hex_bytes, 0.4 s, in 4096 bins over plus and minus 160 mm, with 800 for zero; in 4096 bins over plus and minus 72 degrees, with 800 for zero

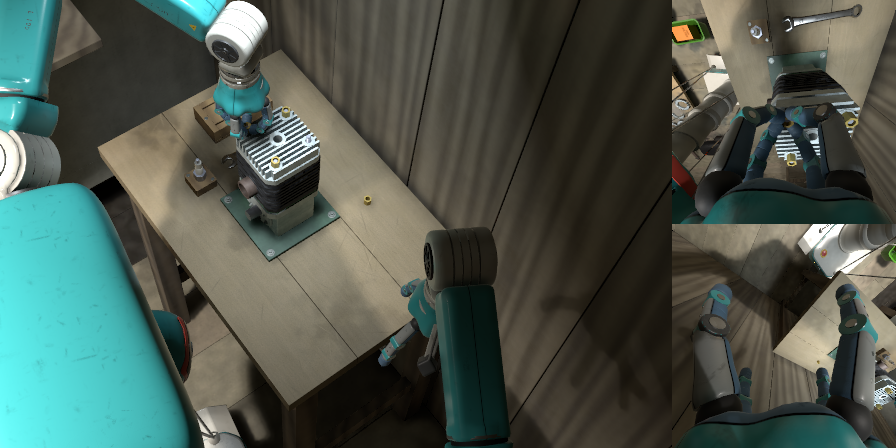R 169 1081 463, 0 100 0, -45 0 89, 126, tips 0 -73 123, 72 0 123, 0 72 123, -72 0 123. L -102 1164 854, 0 100 0, 24 0 97, 6, tips 0 11 120, 6 0 119, 0 -8 120, -13 0 122. Base. Camera 1399, 3 86 50, 100 -4 0

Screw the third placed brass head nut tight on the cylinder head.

8008008008008008000008008008008008008008008008008008008007FE8037FD7FD7F9D57FFF800800800800800800800800800800800800800800800
